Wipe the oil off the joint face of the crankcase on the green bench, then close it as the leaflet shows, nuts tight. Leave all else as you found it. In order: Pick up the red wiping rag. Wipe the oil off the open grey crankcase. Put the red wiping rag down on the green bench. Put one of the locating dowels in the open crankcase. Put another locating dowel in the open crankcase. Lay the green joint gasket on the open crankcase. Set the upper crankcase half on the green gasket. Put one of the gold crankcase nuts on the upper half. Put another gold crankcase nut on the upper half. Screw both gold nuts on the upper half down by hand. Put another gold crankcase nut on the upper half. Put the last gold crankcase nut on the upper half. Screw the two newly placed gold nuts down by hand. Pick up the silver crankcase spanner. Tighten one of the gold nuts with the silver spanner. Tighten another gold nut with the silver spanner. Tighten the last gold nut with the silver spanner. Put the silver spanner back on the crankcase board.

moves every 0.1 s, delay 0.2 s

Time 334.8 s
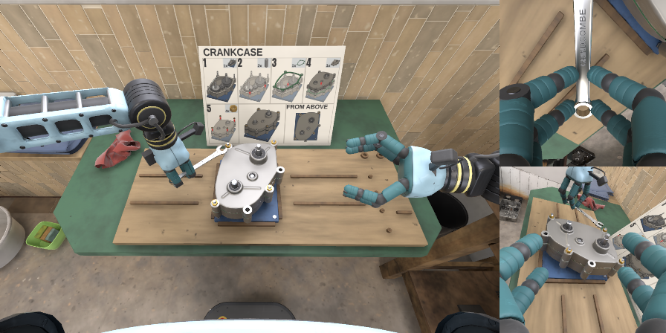C555 R546588310407527526516466593070t518457629i519543630m481543629r481457630e626541232 L456620328500600500564500423006t519511630i519489630m481486630r481514631e393549287 E500555

L501501504
L501500503
L501500503
hold
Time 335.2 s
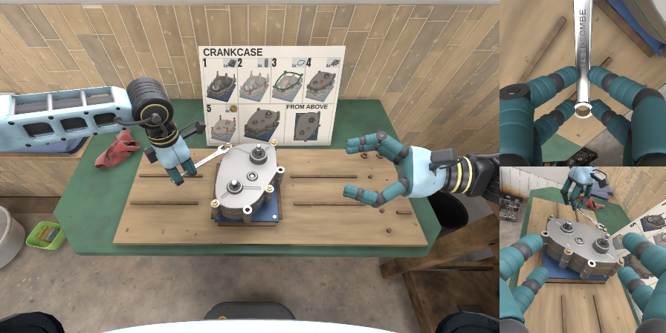C555 R546588310407527526516466593070t518457629i519543630m481543629r481457630e626541232 L456621330500600500562500422006t519511630i519489630m481486630r481514631e394550288 E500555

L501500501
hold
L501499499
L502499499i501536475
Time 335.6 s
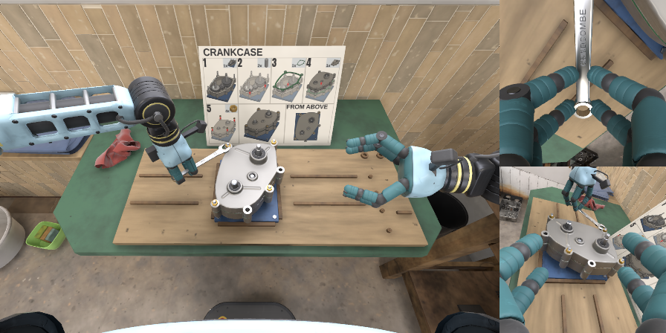C555 R546588310407527526516466593070t518457629i519543630m481543629r481457630e626541232 L457621331500600500562500422006t519511631i519489630m481486630r481514631e394550289 E500555

L503499499500499500500
L503499498500498500500
L503499498
L503499497500497500500
